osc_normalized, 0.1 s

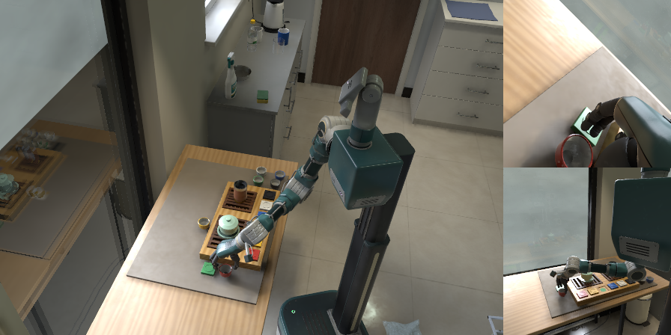R 485 -24 61, 1 -1 -100, 96 -28 1, 56, tips 15 11 125, 24 82 126, 7 83 126, -10 40 66, -21 40 59. Base. Camera 703 1066 1538, -20 -73 -66, -97 23 4

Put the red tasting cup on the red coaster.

[0.001, -0.001, -0.026, 0.000, 0.000, 0.000, -0.17, 0.000, 0.000, 0.000, 0.000, 0.000, 0.000, 0.000, 0.000, 0.000, 0.000, 0.000, 0.000, 0.000, 0.000, 0.000, 0.000, 0.000, 0.000]
